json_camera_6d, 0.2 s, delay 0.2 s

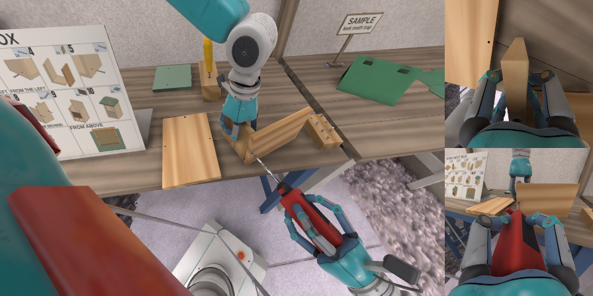R 157 118 298, -52 -70 48, 60 9 79, 34, tips 0 -24 122, 22 0 122, 0 23 122, -25 0 122. L 38 -42 410, -5 58 81, 24 -78 57, 17, tips 0 14 122, 16 0 122, 0 -16 123, -16 0 122. Base. Head 35 55. Camera 1224, 0 -57 -82
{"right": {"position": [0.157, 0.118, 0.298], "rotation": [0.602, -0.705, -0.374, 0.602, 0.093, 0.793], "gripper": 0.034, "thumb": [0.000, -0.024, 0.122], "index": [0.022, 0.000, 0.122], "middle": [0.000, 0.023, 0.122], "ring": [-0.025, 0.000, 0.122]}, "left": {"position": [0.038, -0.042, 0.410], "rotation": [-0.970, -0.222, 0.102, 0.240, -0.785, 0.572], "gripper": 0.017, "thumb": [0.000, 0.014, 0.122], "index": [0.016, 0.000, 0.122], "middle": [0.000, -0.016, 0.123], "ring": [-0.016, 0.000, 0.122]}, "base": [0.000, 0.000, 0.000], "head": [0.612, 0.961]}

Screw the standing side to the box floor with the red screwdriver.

{"right": {"position": [0.154, 0.112, 0.300], "rotation": [0.604, -0.707, -0.368, 0.599, 0.097, 0.795], "gripper": 0.019, "thumb": [-0.001, 0.015, 0.092], "index": [-0.022, -0.001, 0.076], "middle": [-0.005, -0.024, 0.070], "ring": [0.027, -0.001, 0.067]}, "left": {"position": [0.041, -0.036, 0.406], "rotation": [-0.969, -0.218, 0.115, 0.244, -0.780, 0.576], "gripper": 0.001, "thumb": [0.000, -0.018, 0.096], "index": [-0.028, -0.002, 0.067], "middle": [0.000, 0.029, 0.060], "ring": [0.029, -0.002, 0.066]}, "base": [0.000, 0.000, 0.000], "head": [0.612, 0.961]}
